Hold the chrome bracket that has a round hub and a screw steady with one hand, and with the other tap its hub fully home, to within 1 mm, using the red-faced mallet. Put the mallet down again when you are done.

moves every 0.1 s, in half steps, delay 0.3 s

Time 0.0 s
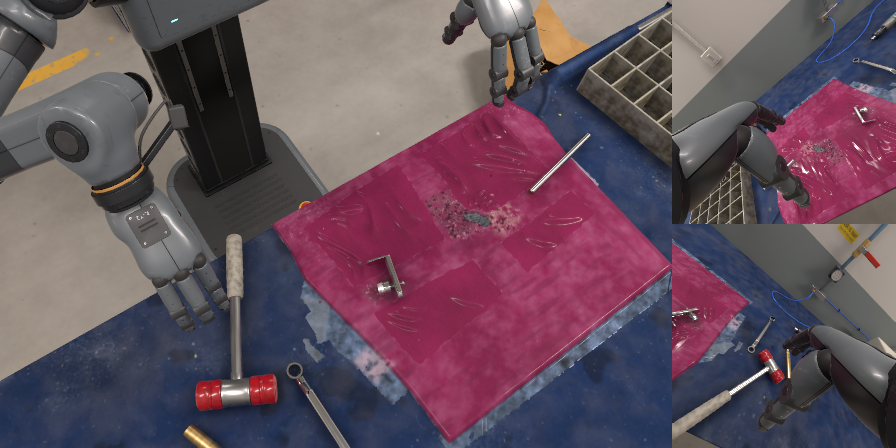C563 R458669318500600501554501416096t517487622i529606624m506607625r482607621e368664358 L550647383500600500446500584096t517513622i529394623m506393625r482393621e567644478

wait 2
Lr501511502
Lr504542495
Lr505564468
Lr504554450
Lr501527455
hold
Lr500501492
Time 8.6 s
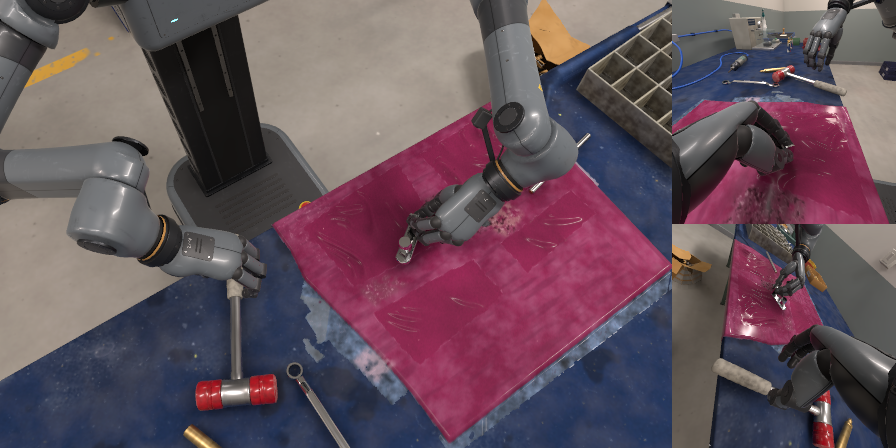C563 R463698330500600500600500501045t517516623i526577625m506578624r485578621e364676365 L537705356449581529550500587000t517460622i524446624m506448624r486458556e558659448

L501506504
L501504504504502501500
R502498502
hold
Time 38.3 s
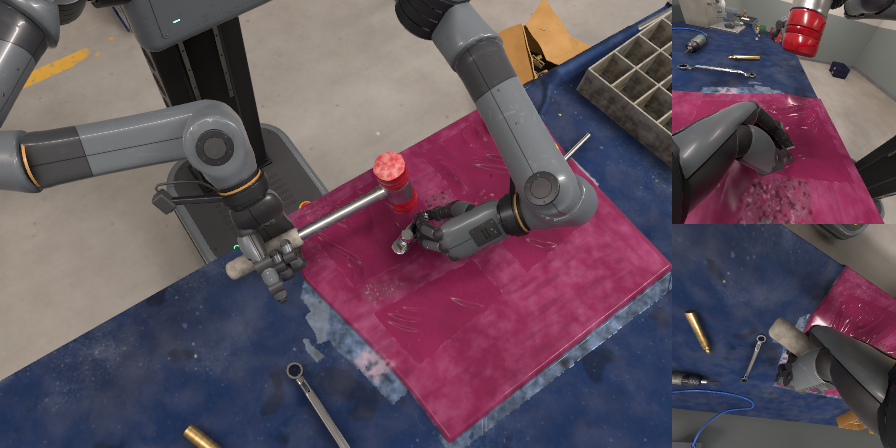C563 R485673315542523412522591535000t522553616i524540567m506539565r487536559e379652350 L540706357456571555570489570000t516461622i524447624m506447624r486457556e538654422

R515598495493500529500i500501493r500504498
R525738494482500578500i500500492m500502494r500502494
R530802501476500599500
R533810506475500603500
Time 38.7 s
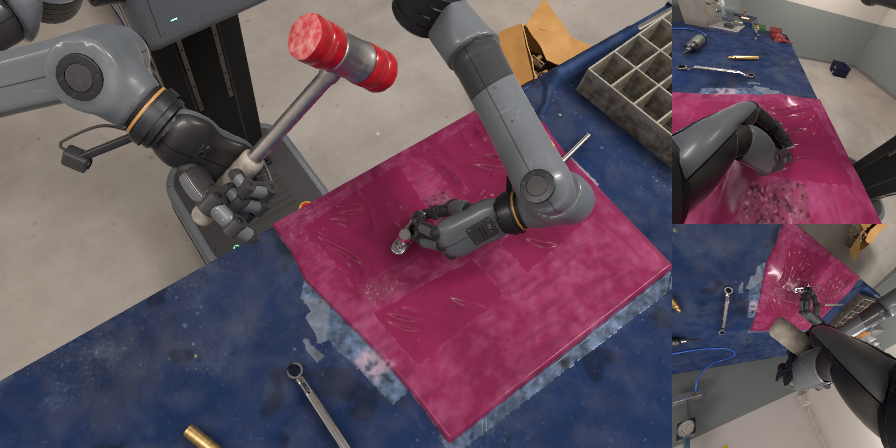C563 R482639315549514414554573542000t522554615i525541567m506541568r487538563e363637357 L539706357456571555570489570000t516460622i524447624m506447624r486457556e538654421

R519664510486500556500
R493414505507500471500
R466250498523502417500i500502496m500502498r500504498
R462180497528500393500m500502498r500502497 L491500502
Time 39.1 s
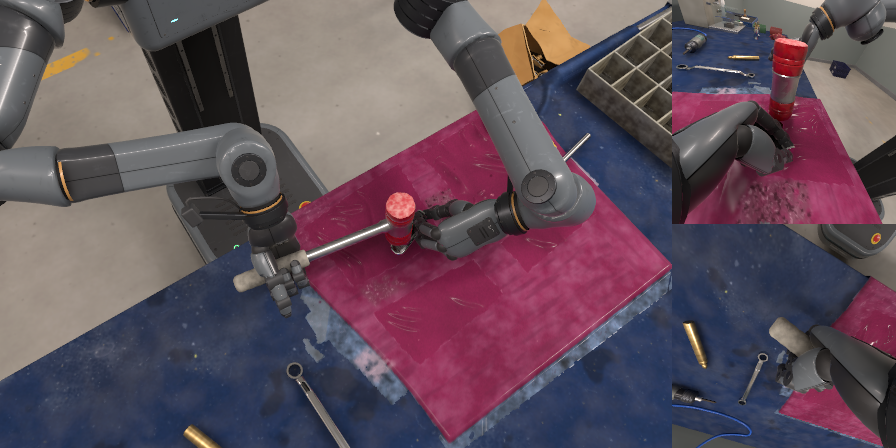C563 R488702315534529411491596528000t522553616i525541567m506539566r487535561e387657349 L540706357456571555570489570000t516461622i524447624m506447624r486457556e539655422

R469216500526498403500m500503497r500503496
R490334500514498444500i500501494r500502495 L500506498t508462476i499511495
R507490497503498496500
R520658493489500551500i500500493m500503496
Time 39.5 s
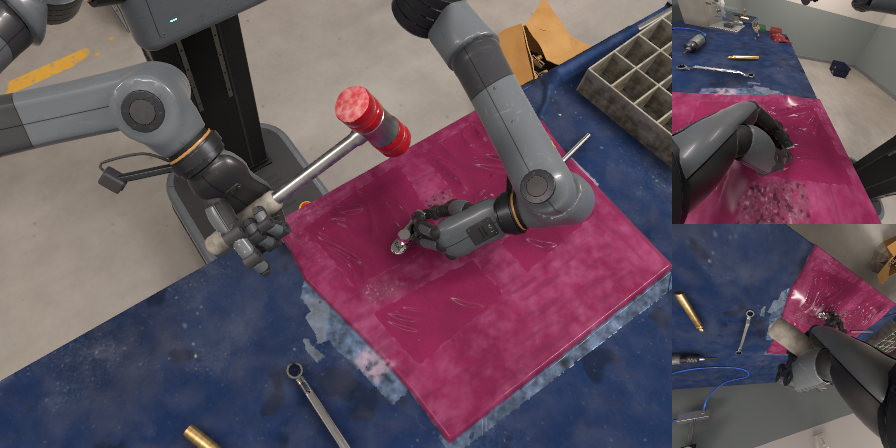C563 R482649314547516413546579540000t522553616i525541567m506540566r487537560e369643353 L539706357457571555570489570000t516460622i524447624m506447624r486457556e538654421

R527772497480500588500
R532810504475500603500
R531780508476500595500
R512602510492500535500
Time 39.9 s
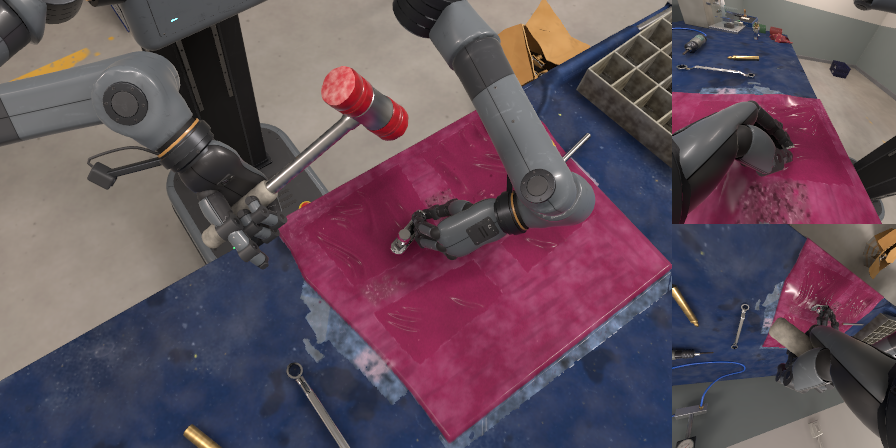C563 R483661314545521413535585539000t522553616i525540567m506539566r487536560e367642355 L539706357456571555570489570000t516460622i524447624m506447624r486457556e539655422

R491408506510500469500e451458503
R479384502511500463500i500502496m500503499r500505501
R492442501m500504498r500505501
R501492496503500496500
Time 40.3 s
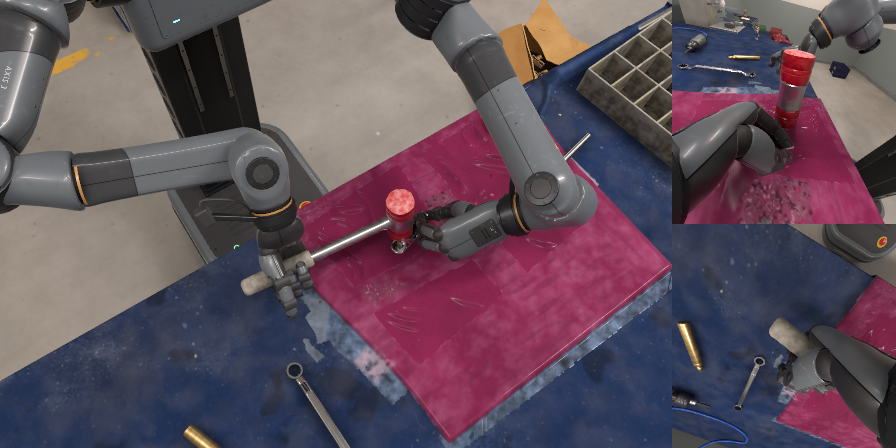C563 R488698316535528411495596528000t522553616i524540566m506539565r487536559e389659349 L540707357456571555570489570000t516460622i524447624m506446624r486457556e539654422

Ri500501495
Ri500501494m500503496r500503497
Ri500500493m500502495r500502494
Lt509462477m500519489
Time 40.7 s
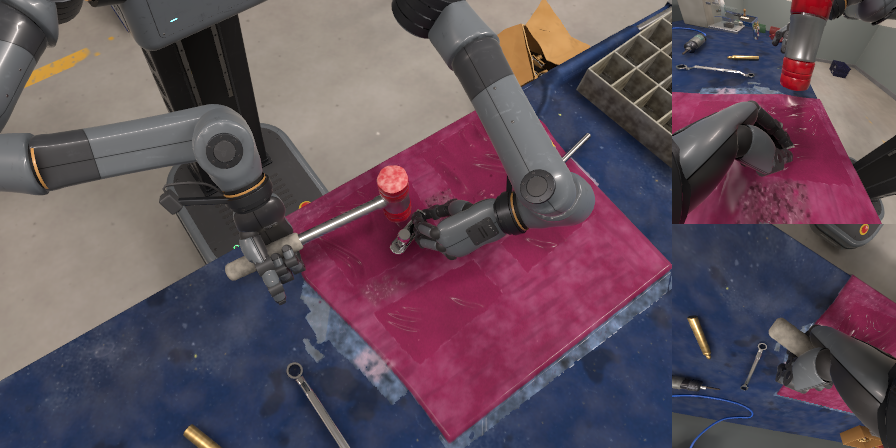C563 R486686316539526412506595531000t522553616i525541567m506540567r487538562e381652349 L539706357456571555570489570000t516460622i524447624m506447624r486457556e538654421

R494458499505502483500
R485372495509504453500
R472308495513504431500
R466284496514502423500
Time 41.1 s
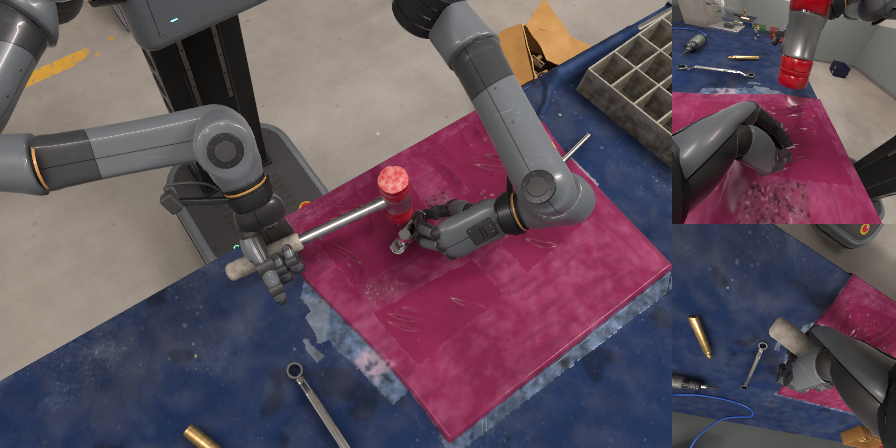C563 R486685316539526412507595531000t522553616i524540567m506540566r487537561e382652349 L539706357456571555570489570000t516460622i524447624m506447624r486457556e538654421

R474326497511502439500
R490412498506500469500
R509540496498500510500
R525690496487502561500
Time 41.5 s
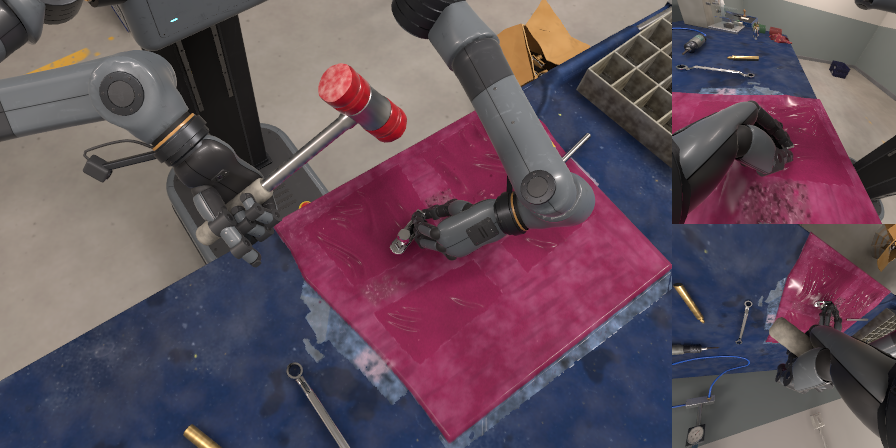C563 R480644314545511411551578536000t522553616i524540567m506540566r487537560e365640356 L539706357456571555570489570000t517460622i524447624m506447623r486457556e538654421

R536782501479502594500
R541804508475500601500
R534752512478498585500 L500504498
R504544509497500516500
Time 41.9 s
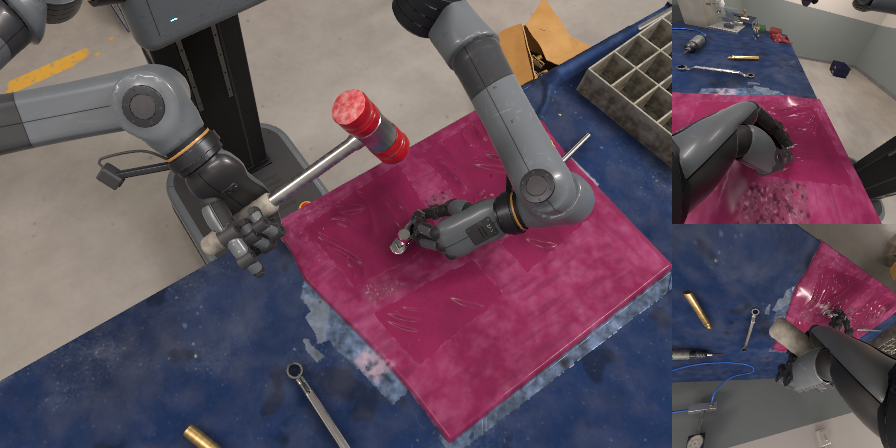C563 R481657314543514411540586533000t522553616i524540567m506540566r487537560e368643354 L539706357456571555570489570000t517460622i524447624m506447623r486457556e539655422

R473332503518500444500i500502496m500502498r500504499 L496502499
R458216494523500407500m500504498r500504499
R460180495526498393500i500502496r500504498e368380553
R474260499521496420500i500501494r500503497e412408549
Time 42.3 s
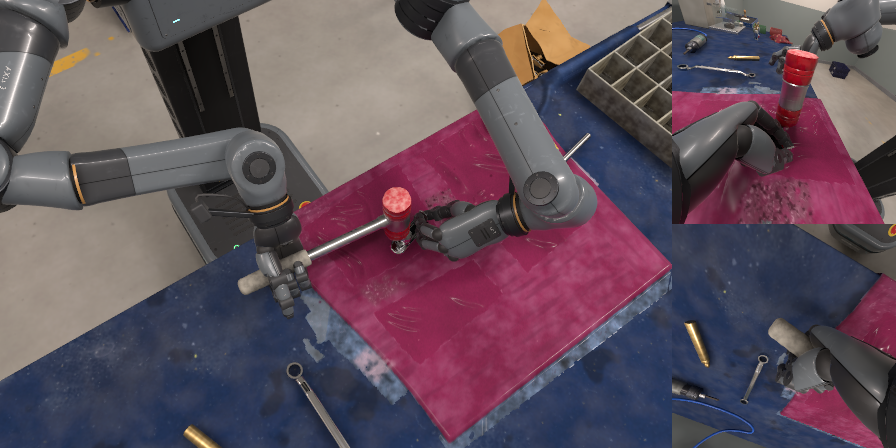C563 R486695315535522409500597523000t522553616i524540567m506539566r487536561e388660349 L540707357456571555571489570000t516460622i524447624m506447624r486457556e538654422

R491392502509496463500m500502495r500502495
R513562498497500518500i500500493m500502494r500502494
R529714495483502570500
R537790499476500597500
